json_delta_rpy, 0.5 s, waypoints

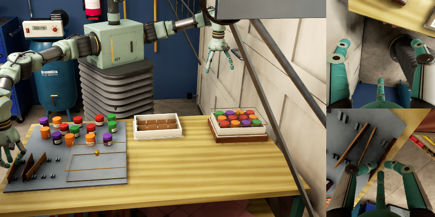R 415 -708 57, -1 0 -100, -52 -85 1, 21, tips 0 -19 147, 16 10 147, -16 9 147. L 490 305 235, 0 0 -100, 22 -98 0, 142, tips 0 82 147, 71 -41 147, -71 -41 147. Base. Camera 1525 -884 769, -69 56 -45, 63 78 0

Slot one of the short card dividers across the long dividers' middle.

{"right": {"position": {"x": -0.5, "y": 0.1, "z": -12.7}, "rotation": {"roll": 0.4, "pitch": -0.6, "yaw": -0.5}, "grip": 0.05, "thumb": {"thumb_x": 0.0, "thumb_y": 6.9, "thumb_z": 0.0}, "index": {"index_x": -6.5, "index_y": -4.0, "index_z": 0.1}, "middle": {"middle_x": 6.4, "middle_y": -4.1, "middle_z": 0.1}}, "left": {"position": {"x": 0.0, "y": 0.9, "z": -0.2}}, "base": {"forward": 0.1, "left": 0.0, "turn_left": 0.0}}
